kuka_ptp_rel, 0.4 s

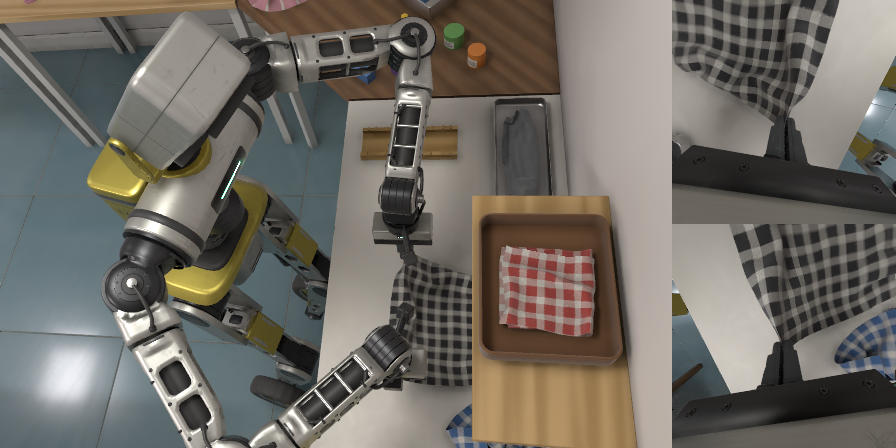R joints 67 41 -83 102 74 -83 -44, 422 -151 92, -2 6 -100, 97 25 0, 2. L joints 80 35 -103 114 75 -73 6, 363 87 93, 1 -7 -100, -97 -25 1, 2. Torso joints 445. Base. Camera 592 -376 1222, -30 38 -88, 92 34 -17

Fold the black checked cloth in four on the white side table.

R: PTP_REL {A1 3.59, A2 5.28, A3 2.81, A4 9.89, A5 5.20, A6 -5.59, A7 4.11}
R: GRIP(2.4)
L: PTP_REL {A1 5.76, A2 0.45, A3 2.41, A4 8.43, A5 5.60, A6 -3.73, A7 6.40}
L: GRIP(2.7)
